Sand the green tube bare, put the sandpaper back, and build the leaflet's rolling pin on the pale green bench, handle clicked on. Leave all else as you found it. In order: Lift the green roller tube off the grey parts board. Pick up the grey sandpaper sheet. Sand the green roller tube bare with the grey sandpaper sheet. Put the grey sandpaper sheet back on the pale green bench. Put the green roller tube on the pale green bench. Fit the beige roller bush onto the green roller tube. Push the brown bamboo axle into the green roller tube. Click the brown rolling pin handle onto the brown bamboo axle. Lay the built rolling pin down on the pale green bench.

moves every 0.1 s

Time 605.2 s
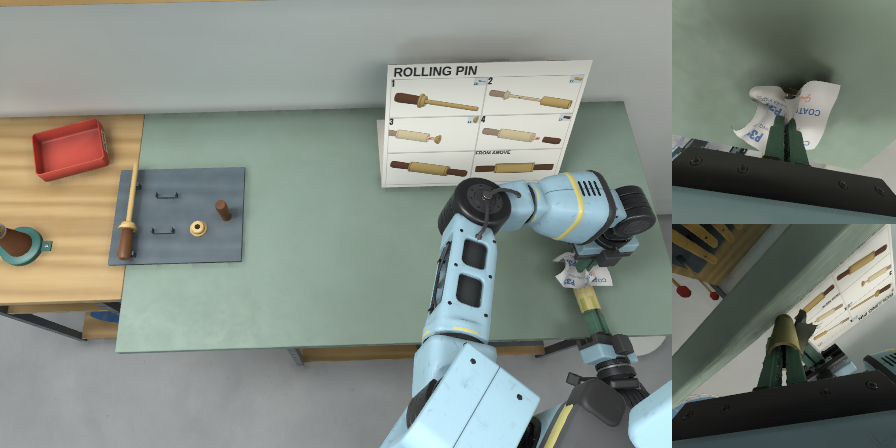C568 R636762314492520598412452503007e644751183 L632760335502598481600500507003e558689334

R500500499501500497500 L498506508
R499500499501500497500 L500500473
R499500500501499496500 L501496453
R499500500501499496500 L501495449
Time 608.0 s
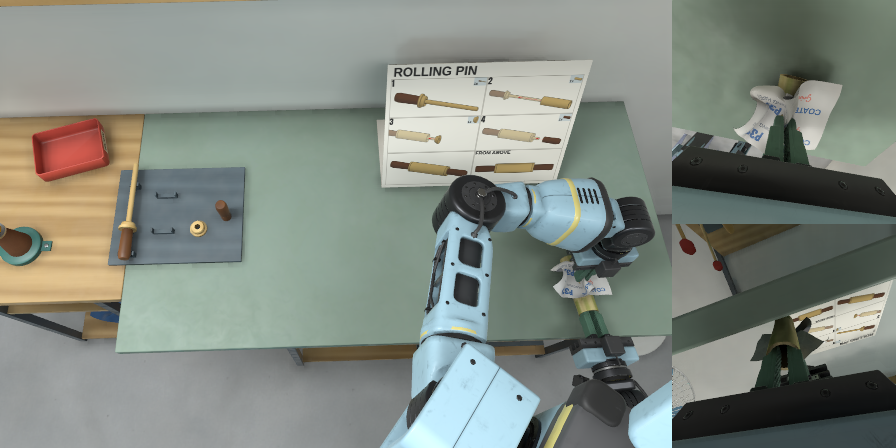C568 R635762313493519598401490495010e646751183 L631758324502598482600500508004e555689334

R499500501500499498500 L502499468
L501502486
hold
hold
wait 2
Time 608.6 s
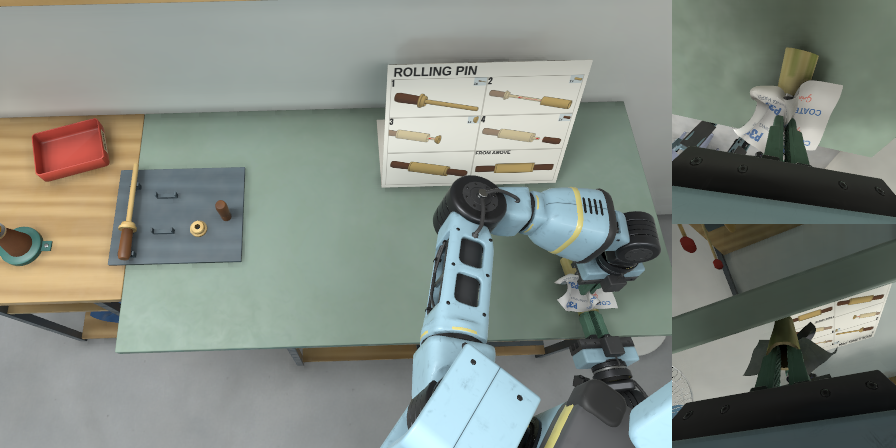C568 R635762313493519598401491495011e646751183 L631758319502598482600500508004e556689334

R498500502500499498500 L501500478
R498500502500499497500 L501498465
R498500501500499497500 L500502488
R498499501500499497500 L498509524
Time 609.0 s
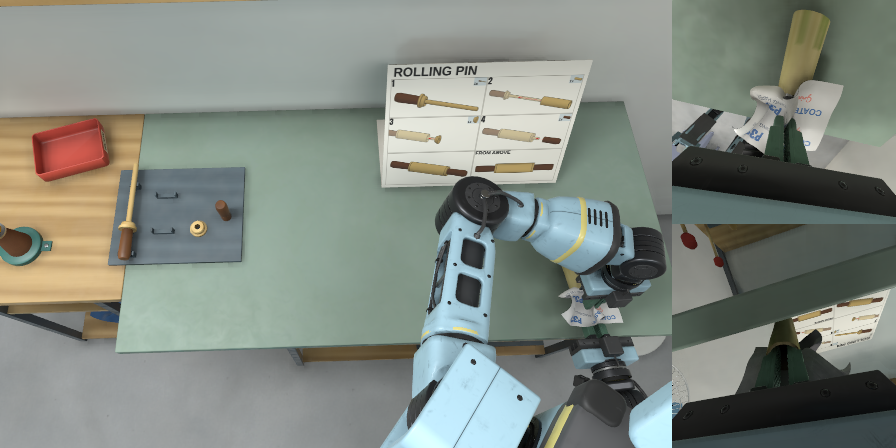C568 R635762313493519598400494494011e646751183 L631756312502598482600500507004e556689334

R498499502500499496500 L497512546
R497499501500499496500 L497513550
R497499500500498496500 L497513549e501500500
R497499498500498497500 L497512542
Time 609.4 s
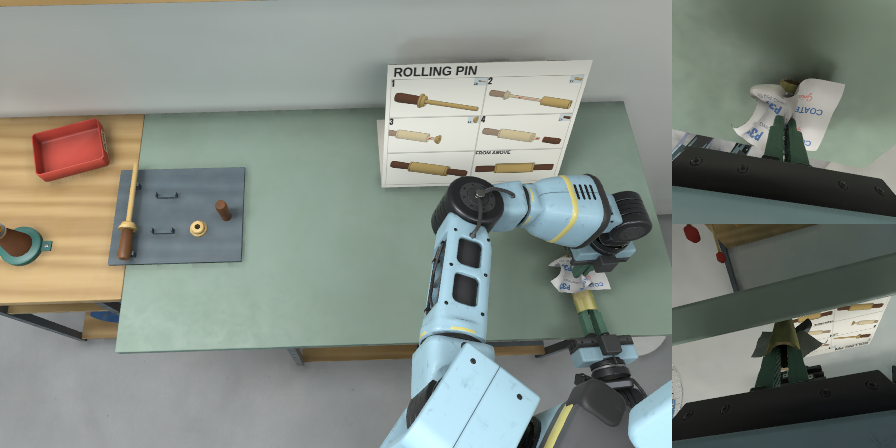C568 R635762314494519598400500494011e646751184 L630760332501598480600500507004e555689334

R497500498500498497500 L500507510
R498500499501498496500 L501500473
R498500500501498496500 L501496453
R499500500501499496500 L501495449
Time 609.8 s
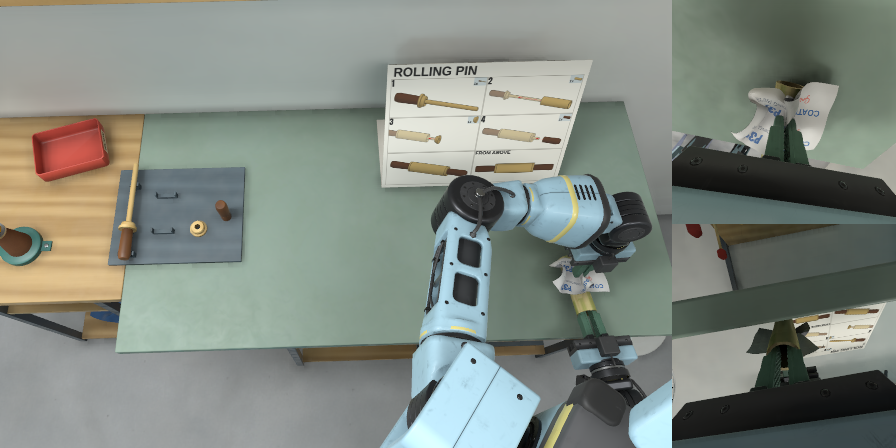C568 R634762313493519598400506492011e647751183 L630759327502598482600500508003e555689335

R499500501500499496500 L502496449
R499500501500499497500 L502497456e507500499
R500500502500498497500 L499503489
R500499502500499496500 L497509525
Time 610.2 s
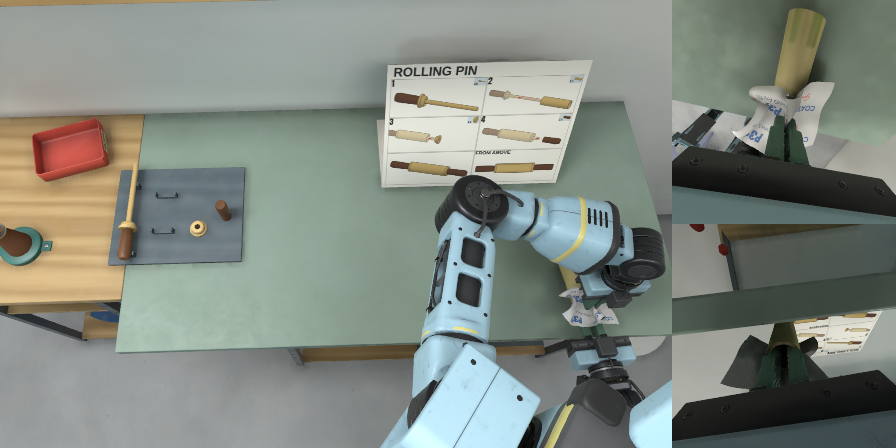C568 R633762313493518598401511491011e647751183 L631756312502598482600499507003e556689334

R499499502499499496500 L495512545
R499499501500499496500 L495513548
R499500500500499496500 L495514549
R499500500500499497500 L496513541
